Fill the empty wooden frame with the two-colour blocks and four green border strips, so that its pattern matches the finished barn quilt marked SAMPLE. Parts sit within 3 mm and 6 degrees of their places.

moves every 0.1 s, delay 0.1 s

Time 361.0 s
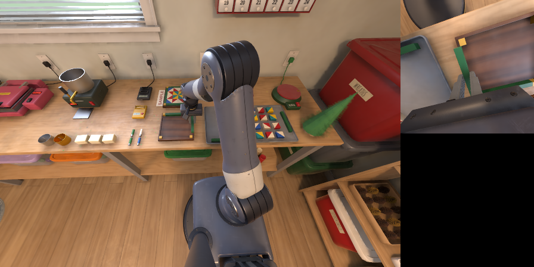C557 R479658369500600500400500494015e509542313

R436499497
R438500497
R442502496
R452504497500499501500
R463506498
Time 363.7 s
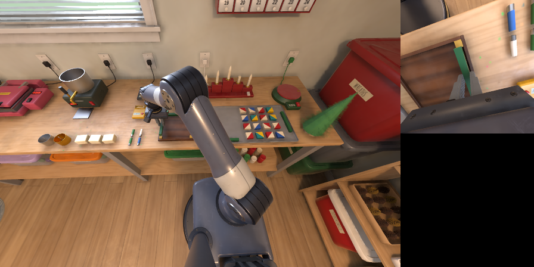C557 R440662367500600498400500495015e488556316

R501500500
hold
R501500499
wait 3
R501500499499500500500
R501501499498500500500
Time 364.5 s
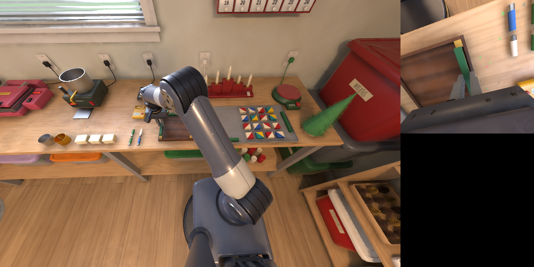C557 R440662367500600498400500495015e488556316

R500501499
R500501500499500500500
hold
R501500501
R501500501
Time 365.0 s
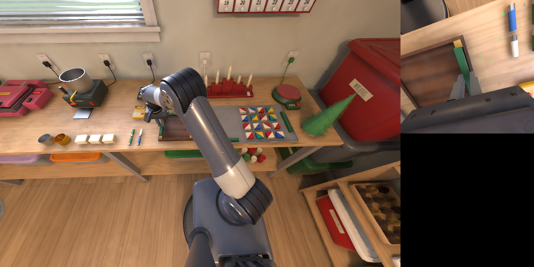C557 R440663367500600496400500495015e487557317

R501500501
R501501500502500500500
R501503499503500500500
R501504499503500500500
R501505499
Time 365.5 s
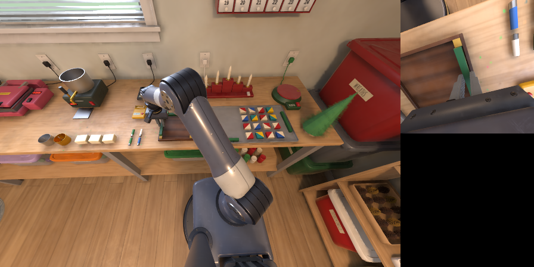C557 R440665368500600499400500495015e487557317

R500505499
R500504499
R500503499
R500503499
hold
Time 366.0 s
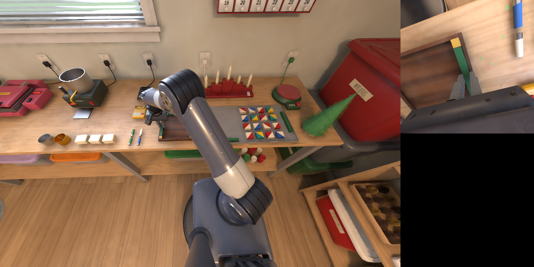C557 R439668368500600500400500495015e486558318

hold
R501499499
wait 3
R501499500500500500510
R501499500500500500507
hold
R501499499
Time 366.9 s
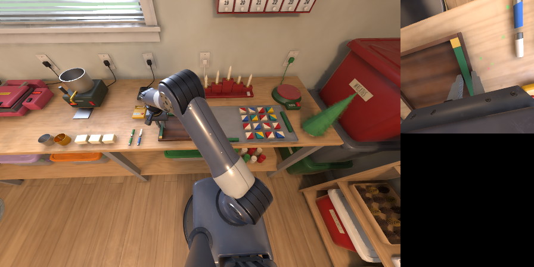C557 R439668368500600500400500495022e486558318

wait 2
R502493499
R506485500
R520480504501501501500
R536480508500504501526
R552485512500511500500
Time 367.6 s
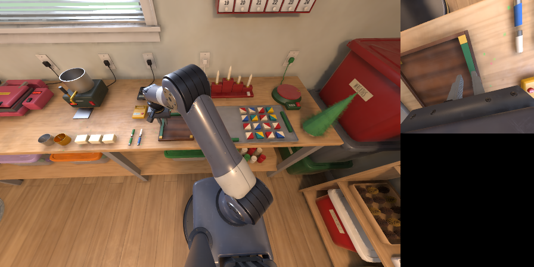C557 R448660370499600500400499498022e493552316

R561492514500517499500
R564497515500520500500
R563499515500521500500
R564499515500521500500
R565499515500521500500
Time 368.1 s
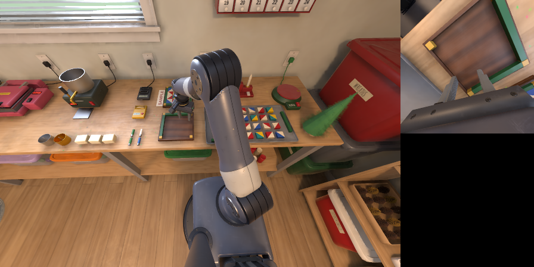C557 R481658379499600500406499534048e510545319

R565499515500521499500
R564499515500522499500
R564499515500521499500
R564500515500521500500
R563500515500521500500
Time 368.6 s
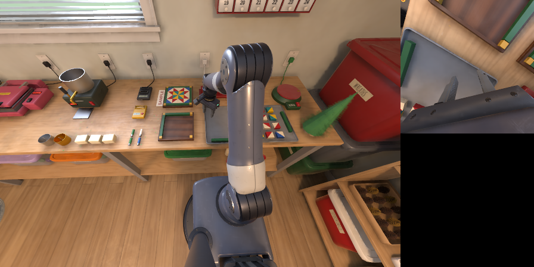C557 R516658388499600500427500569048e526545323

R564499515500521499500
R564499515500521499500
R564499515500521499500
R563499514500521500500
R564500514501521500500
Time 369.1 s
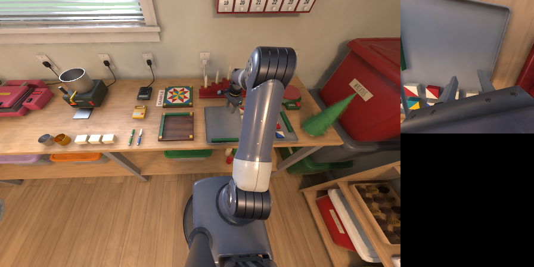C557 R554658397499600500464500593048e543549328

R563501514501521499500
R559502514500520499500
R548505512500514500500
R538508509500508500500
R523509504
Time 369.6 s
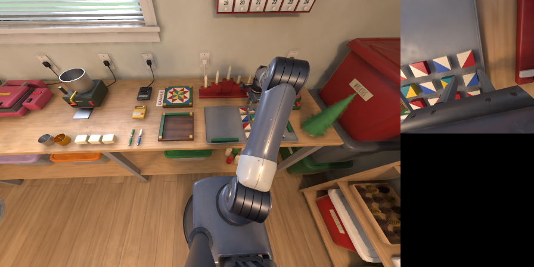C557 R579661404499600499489500599048e557559334

R511508502501501499500
R504505501
R501502500
hold
R499500499
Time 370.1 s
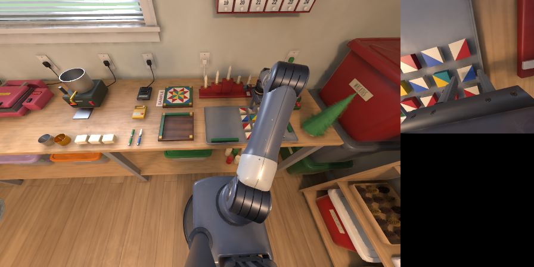C557 R582664405500600500490500600048e559562335

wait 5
R499499498
hold
hold
hold
R502503498
R503508498500501500500
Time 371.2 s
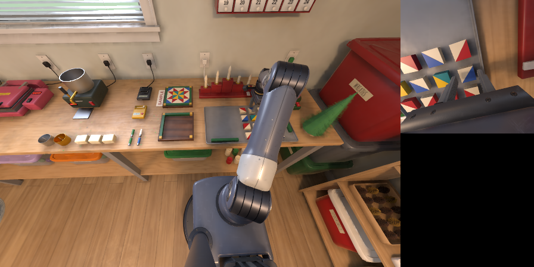C557 R582664405500600500490500600048e559562335

R503509498
R501507499
R500504499
R500502499
hold
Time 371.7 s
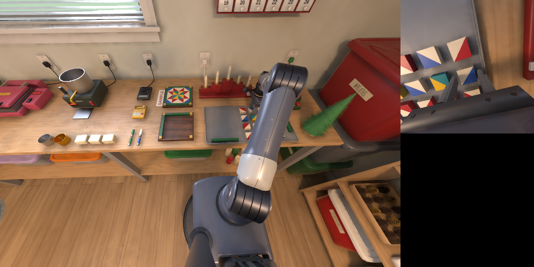C557 R582668404500600500491500600048e559564336

R500499499500500500488
hold
hold
hold
hold
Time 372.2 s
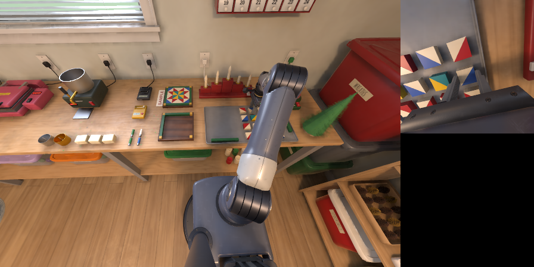C557 R582668404500600500491500600039e559564336

hold
R500492499
R497485498
R486478497500499500500
R471476495500496500500
R455481494500490500500
R444489492500483500500
